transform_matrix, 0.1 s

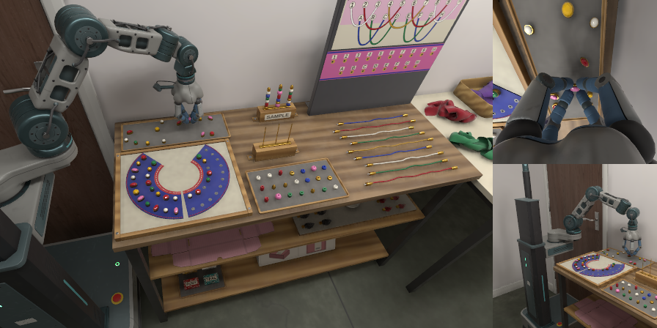R 281 -561 52, 0 0 -100, 62 -78 1, 14, tips 0 -17 157, 17 0 157, 0 17 157, -16 0 157. Base. Camera -612 -480 787, 63 -23 -74, -26 -96 7
matrix: 0.782 0.624 0.004 0.281 0.624 -0.782 -0.003 -0.561 0.001 0.005 -1.000 0.052; gripper: 0.014; thumb: 0.000 -0.017 0.157; index: 0.017 0.000 0.157; middle: 0.000 0.017 0.157; ring: -0.016 0.000 0.157
base: 0.000 0.000 0.000

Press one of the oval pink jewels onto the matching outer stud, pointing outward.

matrix: 0.758 0.652 0.004 0.240 0.652 -0.758 -0.003 -0.556 0.002 0.005 -1.000 0.062; gripper: 0.012; thumb: 0.000 -0.016 0.157; index: 0.015 0.000 0.156; middle: 0.000 0.015 0.157; ring: -0.015 0.000 0.157
